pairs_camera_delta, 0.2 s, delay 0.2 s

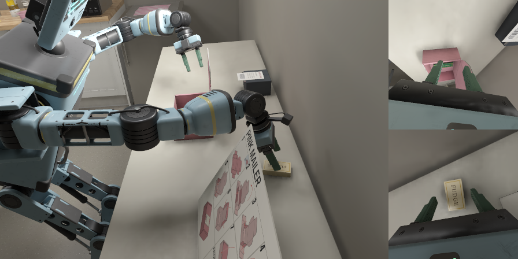R 255 85 959, 48 76 44, -20 58 -79, 80. L 2 -272 1337, 29 95 6, 91 -26 -32, 49. Base. Camera 1537, -9 -82 -57

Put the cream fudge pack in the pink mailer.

R: position x=+0 y=+0 z=+0 | L: position x=+3 y=-4 z=+4 rotation rx=-2.1 ry=-3.5 rz=-1.1 | base forward=+0 left=+0 turn_left=+0.0
